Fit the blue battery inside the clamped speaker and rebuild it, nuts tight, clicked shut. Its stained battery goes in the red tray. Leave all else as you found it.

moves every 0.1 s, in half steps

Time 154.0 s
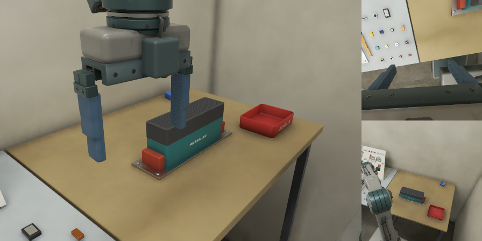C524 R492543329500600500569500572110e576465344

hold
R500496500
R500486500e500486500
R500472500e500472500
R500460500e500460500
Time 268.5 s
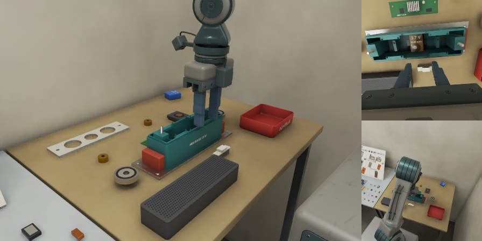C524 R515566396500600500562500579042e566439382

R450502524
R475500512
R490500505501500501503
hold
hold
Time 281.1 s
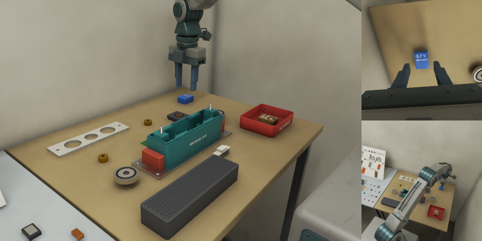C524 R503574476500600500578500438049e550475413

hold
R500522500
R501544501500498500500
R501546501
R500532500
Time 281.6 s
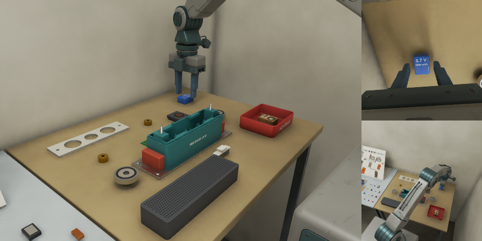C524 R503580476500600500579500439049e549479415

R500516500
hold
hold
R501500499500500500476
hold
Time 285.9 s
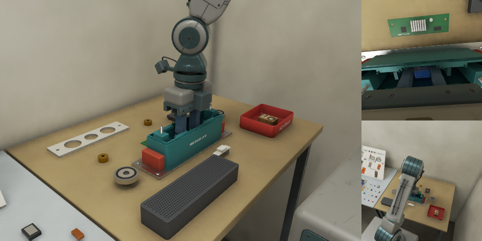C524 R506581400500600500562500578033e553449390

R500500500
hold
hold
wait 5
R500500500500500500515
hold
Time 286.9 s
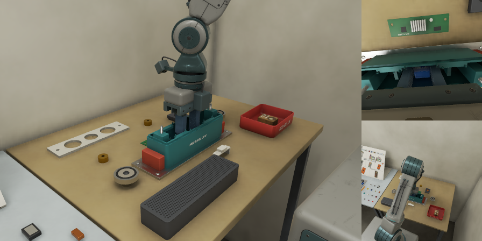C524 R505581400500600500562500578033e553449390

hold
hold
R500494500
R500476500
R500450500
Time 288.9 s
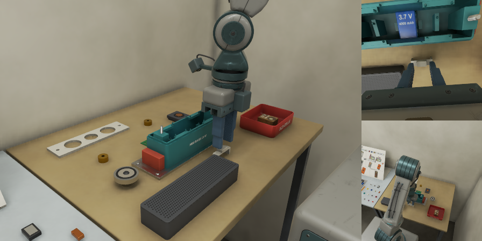C524 R525578391500600500562500579032e563440382

R500526500
R500512500
R500504500
hold
R500500500500500500479
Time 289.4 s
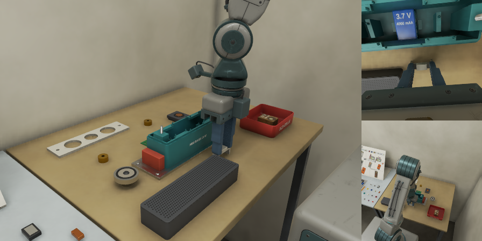C524 R525581391500600500562500579032e559442383

hold
hold
hold
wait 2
R500476500
R499450501
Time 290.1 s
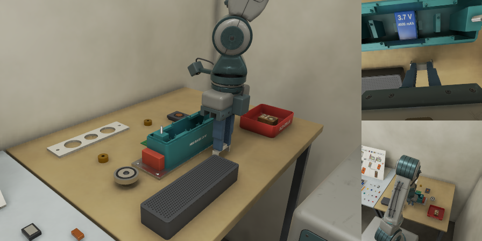C524 R524579391500600500562500578021e561441383

R488422508
R467412515
R439428528e521492495
R419456537e489512520
R426480535500500500500e476520526
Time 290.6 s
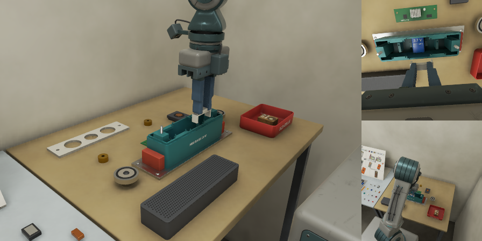C524 R513561397500600500562500579021e568437380

R447490525
R475494512
hold
hold
R500500500
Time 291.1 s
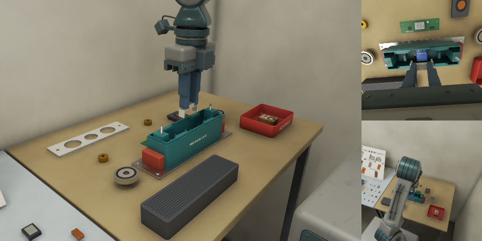C524 R506559400500600500562500579021e566439382

R500504500
R500522500
R501540499
R500550500
R500554500
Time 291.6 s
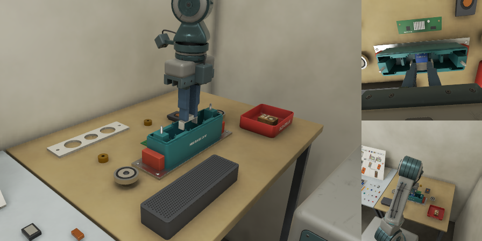C524 R506568400500600500562500579021e562442385

R501550499
R501544499
R500532500
R500524500
hold
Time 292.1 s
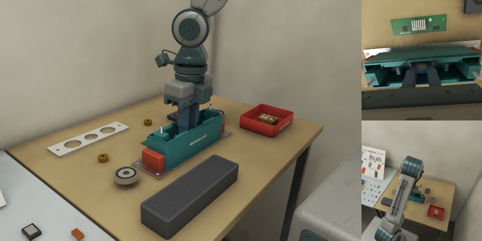C524 R506577400500600500562500579021e556447389

hold
R501510499
R501514499
R501520499
R501526499
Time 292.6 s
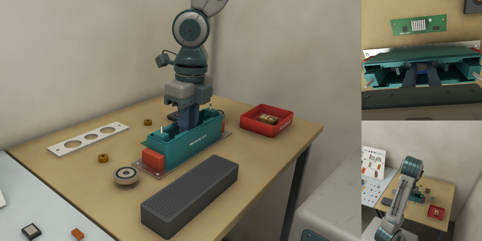C524 R506577400499600501562500579021e555447389

hold
hold
R501516499
R501506499
R501502499
R501498499
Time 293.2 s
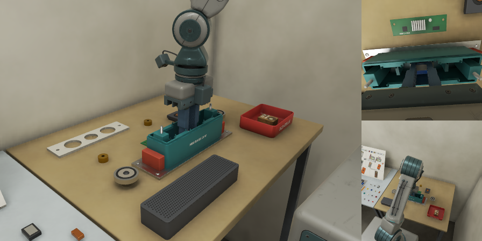C524 R506577400499600501562500579021e555447388

hold
R501496499
hold
hold
R500500500500500500500
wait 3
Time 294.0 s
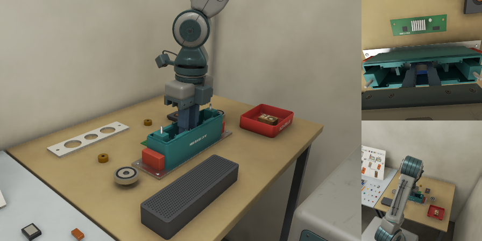C524 R506577400499600501562500579021e555447388

R500500500500500500511
hold
hold
hold
R500490500
R501470499499500499500
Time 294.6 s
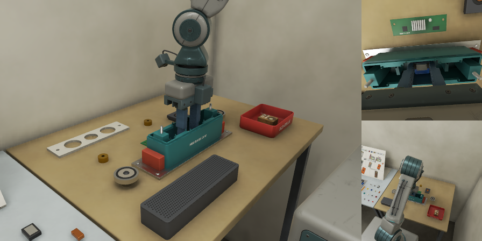C524 R506577400499600501562500579032e556447388

R500444500
R499418501
R488424510500500500503
R464472530
R445524547
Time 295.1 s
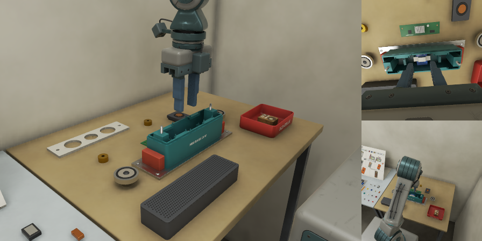C524 R503561402499600500562500579035e562441384

R440556550
R449558543
R461548530
R477532519
R490514507
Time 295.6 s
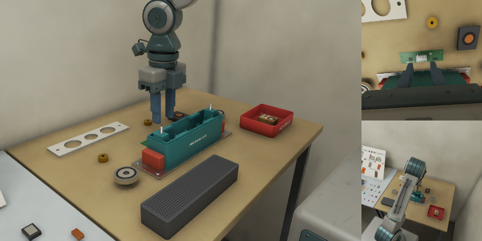C524 R490574412500600500562500579035e550454394

hold
hold
R499524501
R499548501
R497552500
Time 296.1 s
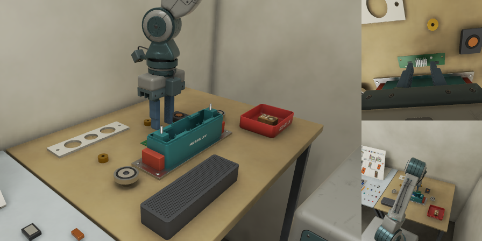C524 R490579413500600500562500579035e548457396

R499536499e488522513
R500518500
hold
R500500500500500500482
hold
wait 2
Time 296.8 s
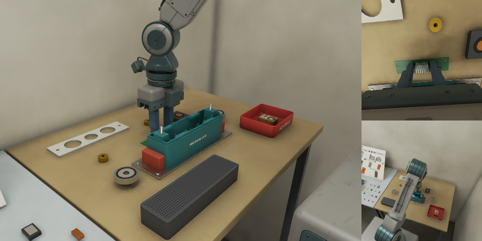C524 R490584412500600500562500579035e546460397

hold
hold
hold
hold
R501476501
R503448500
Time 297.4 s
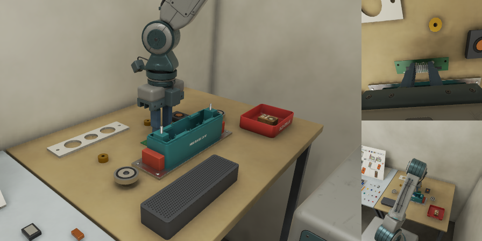C524 R490582413500600500562500579025e547459397

R512418490
R527406476
R551418457
R567442445
R562464451
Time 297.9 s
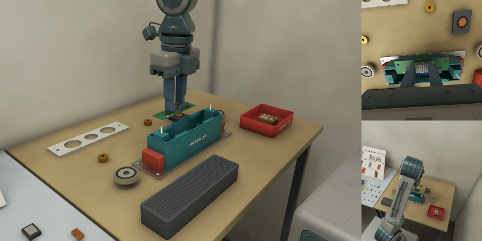C524 R500562404499600500562500579025e561443386

R544480464
R522492482
hold
R500500500
hold
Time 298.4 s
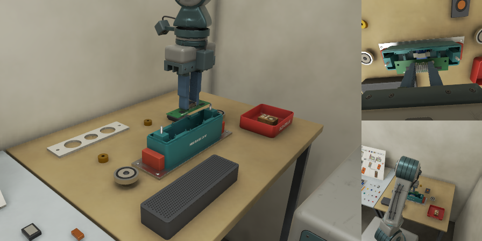C524 R506559400500600500562500579025e565439381

R500504500
R500526500
R497550500
R497558500
R500554500
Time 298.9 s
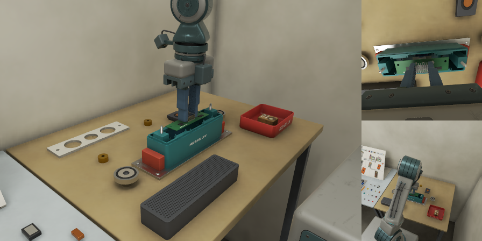C524 R506568400500600500562500579025e560443385

R500540500e481520521
R500528500
R500514500
hold
hold
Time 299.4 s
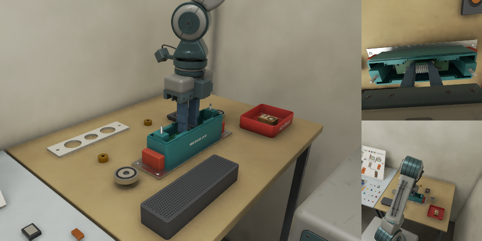C524 R506574400500600500562500579025e557446388

R500500500
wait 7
R500500500500500500511
hold
hold
hold
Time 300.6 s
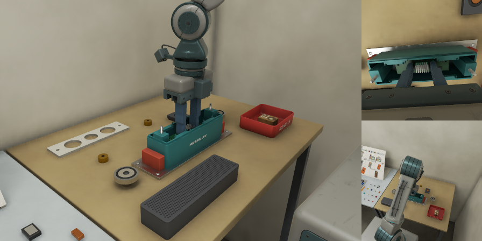C524 R506574400500600500562500579036e557446388

R500494500
R500472500
R501444501
R506414511500502500500
R511406524500512500506
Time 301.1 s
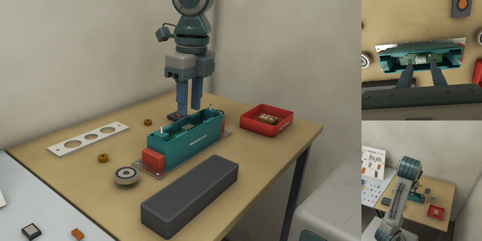C524 R506560401500600500563500578036e563440383

R524442547500548500500
R535490568500584500506
R541522585500602500500
R546534592500606500506
R549538594500604500500e493524540
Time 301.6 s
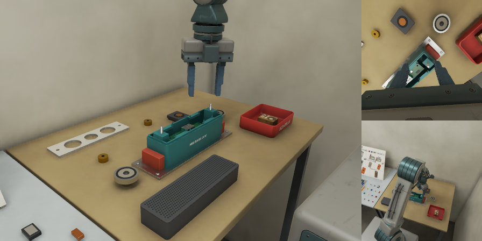C524 R515559419500600500598500517054e567439384

R549538594500602500505
R547538590500600500500
R540538578500590500500
R526542551501558499500
R512540525503524500500
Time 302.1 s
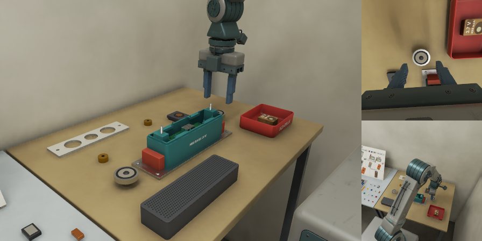C524 R526571441500600500579500439059e563447394

R503524506
R503508500500500500500
R500500500
hold
hold
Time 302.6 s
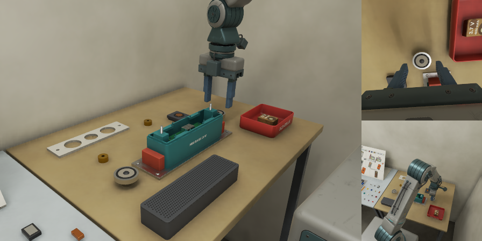C524 R526573441500600500579500438059e562449396

R500502500
R500520500
R500538500
R500540500
R500530500
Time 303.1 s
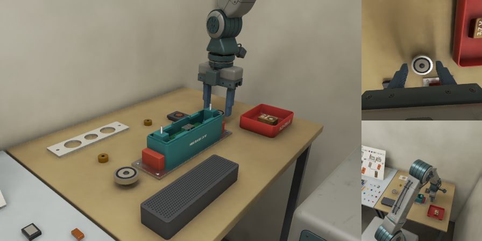C524 R525579441500600500579500439059e560452399

R500516500
hold
hold
R500498500500500500479
hold
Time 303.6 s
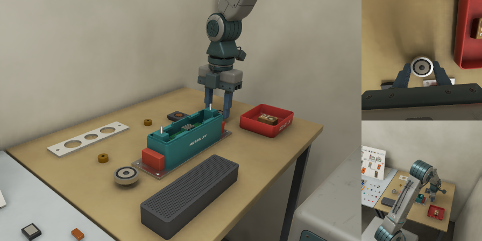C524 R526581441500600500579500439047e559453400

hold
hold
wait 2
R500478500500500500490
R500454500
R500426494
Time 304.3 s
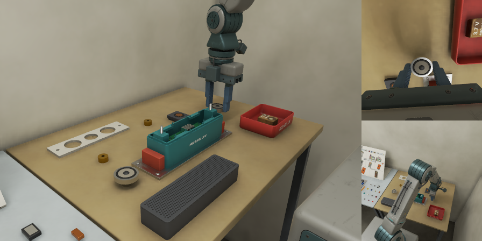C524 R525575441500600500579500439044e560451397

R495410485e531452455
R483414457
R472432430
R461452409500500500500
R460466402
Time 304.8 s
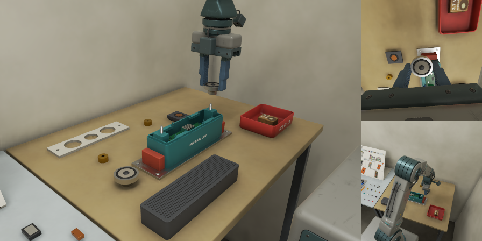C524 R519556425500600501579501439044e565439382

R461482404
R466496414
R478516444
R489530476
R497526494
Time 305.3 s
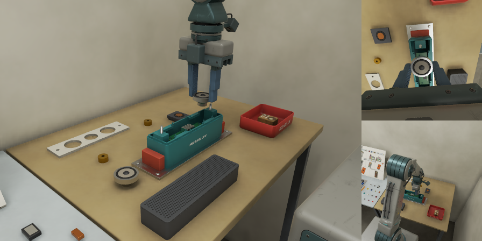C524 R513558409500600500579500439044e562436374

R500510500
hold
hold
hold
hold
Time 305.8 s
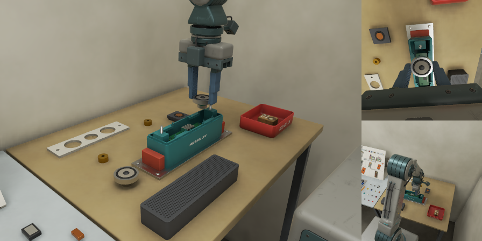C524 R513559409500600500579500438044e562437374

R499518499
R497536500
R497540500
R500534500
R501528499
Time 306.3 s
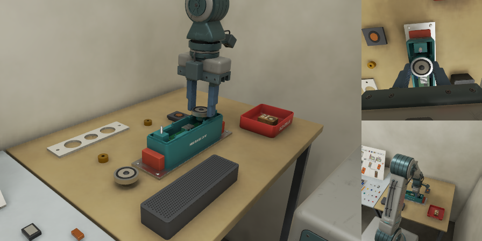C524 R513568409500600500579500438044e558440378

R500520500
R500512500
hold
hold
R500500500
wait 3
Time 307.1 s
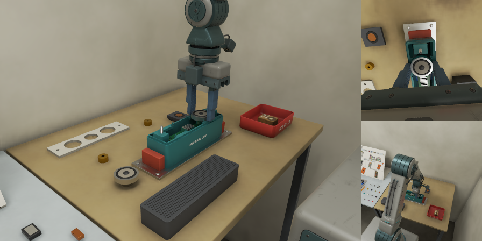C524 R513569409500600500579500438045e556441379

R500500500500500500514
hold
hold
hold
R500492500
R500470500
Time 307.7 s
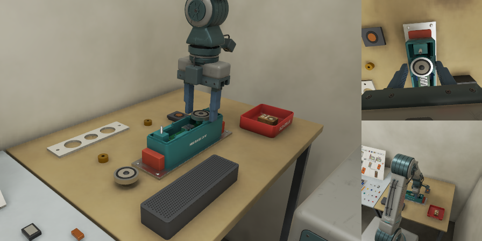C524 R513569409500600500579500438059e556441378

R495446493
R482430475
R464442456
R447484434
R433524419
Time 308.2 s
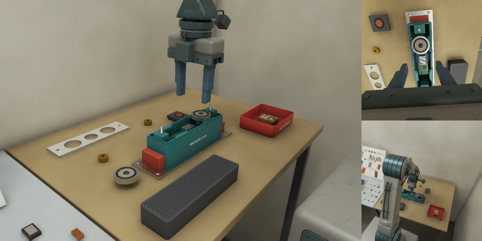C524 R506556400500600500579501438059e560436369

R429540412
R430542413
R432542415
R430540416
R433538416e443532477
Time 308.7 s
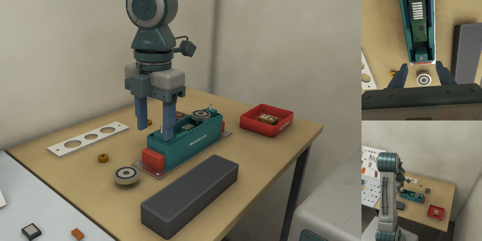C524 R488567377500600500579500438059e543443363

R442534427
R457526446
R472516466
R488506483
R497502497
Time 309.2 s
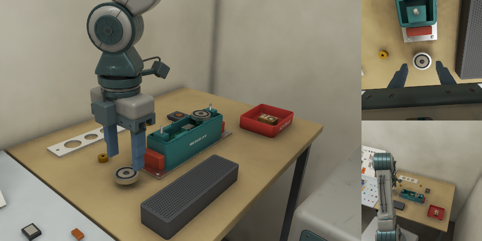C524 R478573364500600500579500438059e534448358

hold
hold
R500520500
R500538500
R500540500
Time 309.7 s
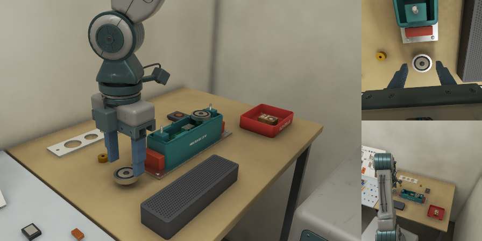C524 R478576364500600500579500438059e532450359

R503528500
R503514500
hold
hold
R500500500500500500478
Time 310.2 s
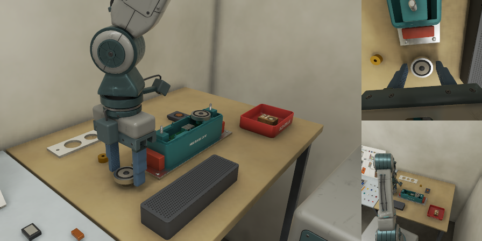C524 R478581364500600500579500438059e530452359

hold
hold
hold
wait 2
R500478500
R500454500
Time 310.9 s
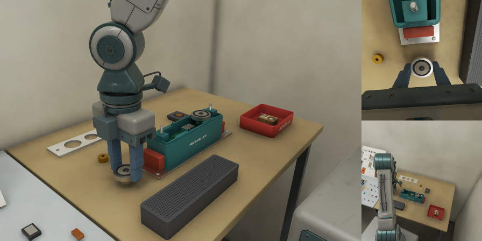C524 R478578364500600500579500438045e531452359

R501424501
R506406508
R522408529
R543424554
R559448574e565466525
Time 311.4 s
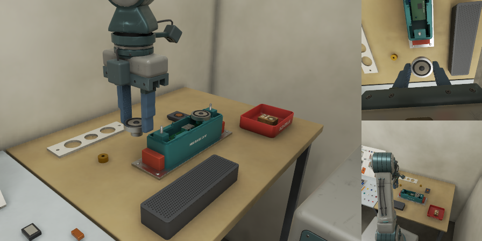C524 R484557372499600500579500439045e546440358

R567468584
R567488584
R559502574
R539520547
R516532521
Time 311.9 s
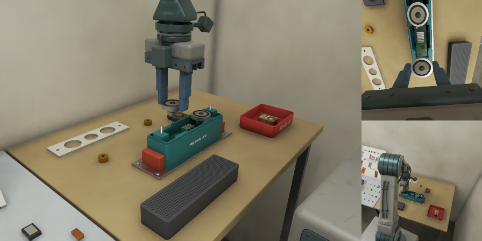C524 R498557390500600500579500438045e556436365

R504526504
hold
hold
hold
R500520500
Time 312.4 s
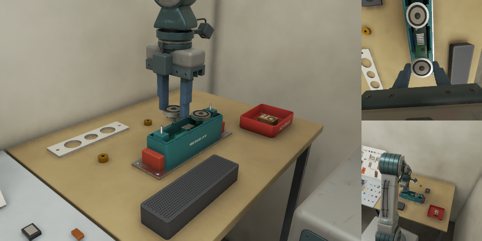C524 R498559390500600500579500439045e554437366

R503538500
R501542501
R500534500
R501526499
R501522499
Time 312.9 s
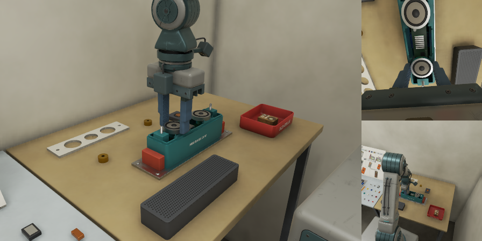C524 R499569390500600500579500438045e549441369

R500512500
hold
hold
R500500500
hold
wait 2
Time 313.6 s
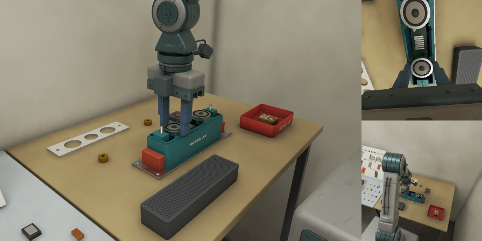C524 R499569390500600500579500438045e548442369

R500500500500500500514
hold
hold
hold
R499490501
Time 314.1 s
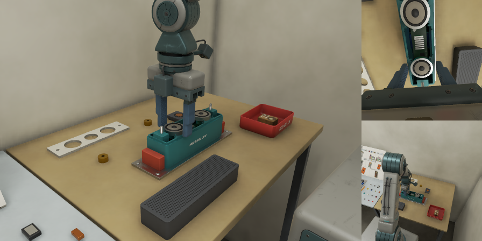C524 R499569390500600500579500438059e548442369

R499466501
R502448515
R503448549
R503466585500500500504
R503500609
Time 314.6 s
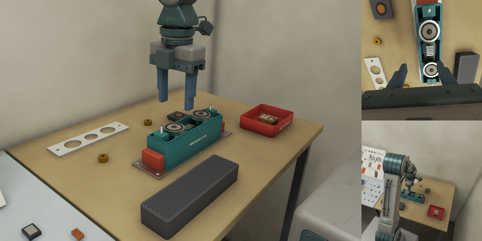C524 R499559400500600500579500439062e554439370

R504528619
R504538622
R503538620500500500503
R504538616
R505540597
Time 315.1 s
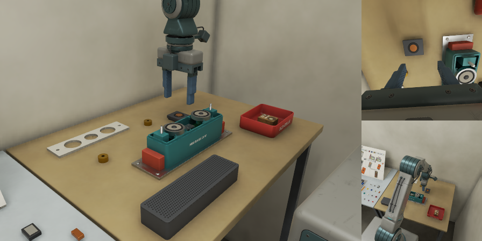C524 R499569435500600499579500439066e549451389

R502542559
R501538525
R499522507
hold
hold
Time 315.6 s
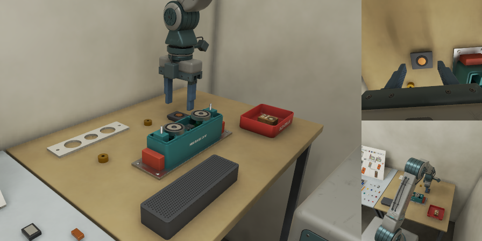C524 R499575440500600500579500439066e546458396

hold
hold
R500522500
R500542500e492522517
R500544500
R501530501
